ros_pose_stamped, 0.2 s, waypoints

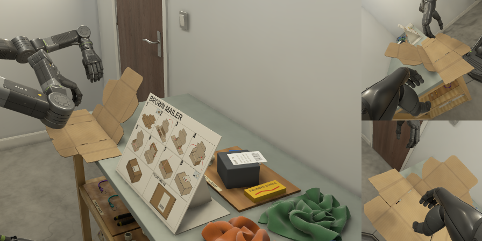R 402 48 949, -7 -1 -100, 98 20 -7, 50, tips 15 15 125, 21 79 126, 4 79 125, -12 80 121, -27 82 110. L 586 308 959, 0 -5 -100, -2 100 -5, 50, tips 15 -14 124, 21 -79 125, 4 -79 125, -13 -80 122, -28 -82 109. Base. Camera 50 -1635 1571, 43 81 -39, 88 -47 -1
right_pose: {position: {x: 0.4019, y: 0.0478, z: 0.9486}, orientation: {x: -0.631, y: -0.775, z: 0.025, w: 0.022}}
right_gripper: {position: 0.0497}
right_thumb: {thumb_x: 0.0149, thumb_y: 0.0145, thumb_z: 0.1245}
right_index: {index_x: 0.0210, index_y: 0.0791, index_z: 0.1256}
right_middle: {middle_x: 0.0042, middle_y: 0.0794, middle_z: 0.1254}
right_ring: {ring_x: -0.0125, ring_y: 0.0802, ring_z: 0.1213}
right_little: {little_x: -0.0274, little_y: 0.0820, little_z: 0.1096}
left_pose: {position: {x: 0.5863, y: 0.3084, z: 0.9591}, orientation: {x: 0.012, y: -1.000, z: 0.027, w: 0.001}}
left_gripper: {position: 0.0500}
left_thumb: {thumb_x: 0.0152, thumb_y: -0.0142, thumb_z: 0.1242}
left_index: {index_x: 0.0207, index_y: -0.0791, index_z: 0.1251}
left_middle: {middle_x: 0.0043, middle_y: -0.0793, middle_z: 0.1249}
left_ring: {ring_x: -0.0127, ring_y: -0.0804, ring_z: 0.1216}
left_little: {little_x: -0.0280, little_y: -0.0816, little_z: 0.1091}
base: {forward: 0.0000, left: 0.0000, turn_left: 0.000}

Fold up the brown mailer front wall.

right_pose: {position: {x: 0.3923, y: 0.0379, z: 0.9424}, orientation: {x: -0.626, y: -0.780, z: -0.008, w: -0.001}}
right_gripper: {position: 0.0500}
right_thumb: {thumb_x: 0.0148, thumb_y: 0.0147, thumb_z: 0.1245}
right_index: {index_x: 0.0210, index_y: 0.0797, index_z: 0.1256}
right_middle: {middle_x: 0.0042, middle_y: 0.0800, middle_z: 0.1249}
right_ring: {ring_x: -0.0125, ring_y: 0.0804, ring_z: 0.1213}
right_little: {little_x: -0.0274, little_y: 0.0819, little_z: 0.1096}
left_pose: {position: {x: 0.5757, y: 0.2850, z: 0.9553}, orientation: {x: 0.014, y: -1.000, z: 0.025, w: 0.001}}
left_gripper: {position: 0.0503}
left_thumb: {thumb_x: 0.0154, thumb_y: -0.0139, thumb_z: 0.1242}
left_index: {index_x: 0.0207, index_y: -0.0793, index_z: 0.1251}
left_middle: {middle_x: 0.0043, middle_y: -0.0795, middle_z: 0.1250}
left_ring: {ring_x: -0.0128, ring_y: -0.0808, ring_z: 0.1216}
